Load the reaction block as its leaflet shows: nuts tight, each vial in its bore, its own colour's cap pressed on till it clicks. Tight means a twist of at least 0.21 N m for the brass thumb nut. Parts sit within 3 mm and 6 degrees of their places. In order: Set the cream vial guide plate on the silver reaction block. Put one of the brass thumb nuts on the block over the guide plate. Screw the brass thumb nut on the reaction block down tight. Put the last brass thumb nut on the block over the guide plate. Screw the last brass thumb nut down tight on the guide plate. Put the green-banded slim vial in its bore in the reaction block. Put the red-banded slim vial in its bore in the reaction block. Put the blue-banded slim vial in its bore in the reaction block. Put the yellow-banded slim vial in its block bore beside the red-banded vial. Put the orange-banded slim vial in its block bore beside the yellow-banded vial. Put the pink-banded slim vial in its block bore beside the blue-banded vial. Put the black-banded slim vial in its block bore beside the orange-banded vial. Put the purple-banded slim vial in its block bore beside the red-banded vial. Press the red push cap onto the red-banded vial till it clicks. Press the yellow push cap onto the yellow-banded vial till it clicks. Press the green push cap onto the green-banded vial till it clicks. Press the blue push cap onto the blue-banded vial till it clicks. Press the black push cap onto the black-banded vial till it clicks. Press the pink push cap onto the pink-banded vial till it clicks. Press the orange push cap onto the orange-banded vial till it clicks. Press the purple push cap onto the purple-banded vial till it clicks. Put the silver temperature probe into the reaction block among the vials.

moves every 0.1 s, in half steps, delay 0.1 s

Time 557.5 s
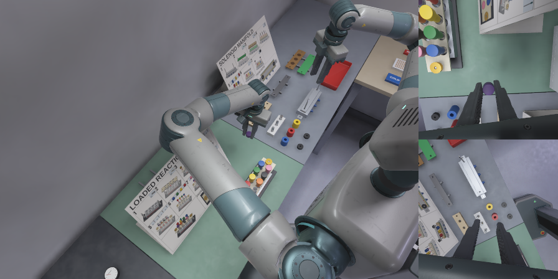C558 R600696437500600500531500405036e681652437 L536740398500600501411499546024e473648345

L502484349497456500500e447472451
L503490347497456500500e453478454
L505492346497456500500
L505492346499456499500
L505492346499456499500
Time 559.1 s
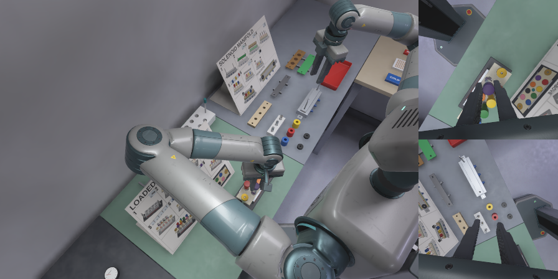C558 R600696437500600500531500405036e681652437 L537737342500600500400500490024e458643329

L503538503
L501536501
L500532500
L500528497
L500526497
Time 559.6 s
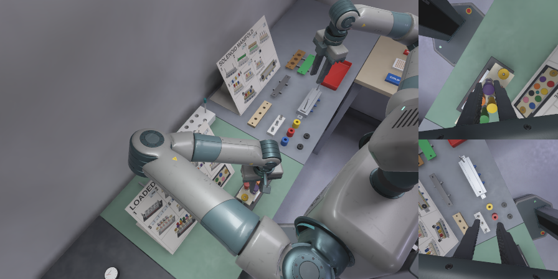C558 R600696437500600500531500405036e681652437 L537744343500600500400500490024e458650330

L500524497
L500518497
L500510497
L500496497e500492500
L499484496500500500500e499478499
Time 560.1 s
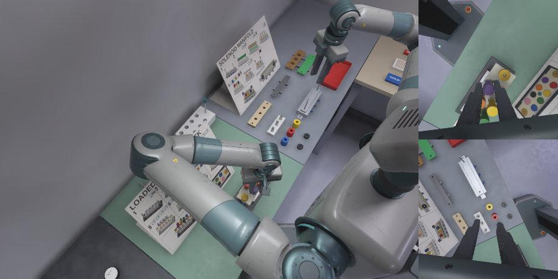C558 R600696437500600500531500405036e681652437 L537746343500600500400500490024e458652330

L499482496
L500482497
hold
hold
hold
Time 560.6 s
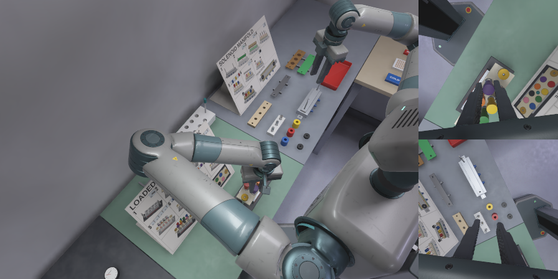C558 R600696437500600500531500405036e681652437 L537744343500600500400500490024e458649330

hold
R462510502500494500500 L500508497
R422522505500488500500 L500514497
R386536509500482500500 L500516497
R364542510500478500503 L499510499500500500514
